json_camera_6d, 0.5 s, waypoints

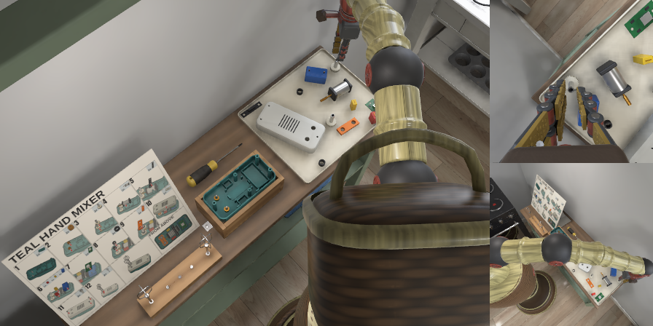R 289 -334 1622, 0 40 91, -1 91 -40, 17. Base. Camera 1439, -1 -41 -91
{"arm": {"position": [0.289, -0.334, 1.622], "rotation": [1.000, 0.006, -0.008, -0.009, 0.915, -0.404], "gripper": 0.017}, "base": [0.000, 0.000, 0.000]}

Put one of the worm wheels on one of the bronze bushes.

{"arm": {"position": [0.287, -0.333, 1.622], "rotation": [1.000, 0.006, -0.008, -0.009, 0.915, -0.404], "gripper": 0.017}, "base": [0.000, 0.000, 0.000]}
